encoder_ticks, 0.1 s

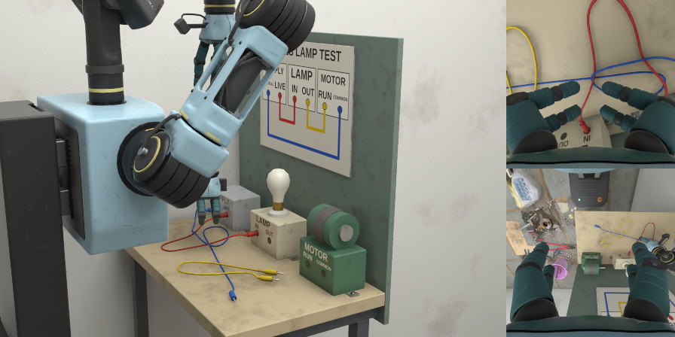R joints 145 14 -90 90 144 -102 -8, 285 16 477, 0 0 -100, 0 100 0, 112, tips 19 -66 131, 19 66 131, -19 66 131, -19 -66 131. L joints 34 72 -45 112 -108 87 101, 414 346 68, 0 1 -100, 39 92 1, 24, tips 19 21 109, 19 -20 109, -19 -20 109, -19 20 109. Torso joints 751. Base. Camera -307 -1123 635, 49 84 -25, 86 -50 0
3700,2205,1027,3068,3691,889,1957,112,19,-66,131,19,66,131,-19,66,131,-19,-66,131,2433,2865,1539,3322,819,3039,3196,24,19,21,109,19,-20,109,-19,-20,109,-19,20,109,751,0,0,2048

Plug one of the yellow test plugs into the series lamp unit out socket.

3700,2205,1027,3068,3691,890,1957,112,19,-66,131,19,66,131,-19,66,131,-19,-66,131,2462,2776,1506,3375,773,3096,3189,25,19,20,109,19,-20,109,-19,-20,109,-19,21,109,751,0,0,2048
